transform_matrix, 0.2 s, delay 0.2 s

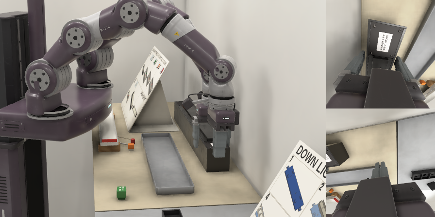R 549 -208 967, -1 1 -100, 37 -93 -1, 4. L 500 27 914, 0 1 -100, -94 -34 0, 88. Base. Camera 684 -1524 1430, -21 94 -25, 98 22 1
right matrix: 0.928 0.373 -0.014 0.549 0.373 -0.928 0.006 -0.208 -0.010 -0.010 -1.000 0.967; gripper: 0.004
left matrix: 0.345 -0.939 -0.005 0.500 -0.939 -0.345 0.007 0.027 -0.009 0.002 -1.000 0.914; gripper: 0.088
base: 0.000 0.000 0.000

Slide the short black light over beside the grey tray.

right matrix: 0.940 0.342 -0.007 0.554 0.342 -0.940 0.002 -0.212 -0.006 -0.004 -1.000 0.967; gripper: 0.007
left matrix: 0.344 -0.939 -0.005 0.488 -0.939 -0.344 0.006 0.058 -0.007 0.003 -1.000 0.914
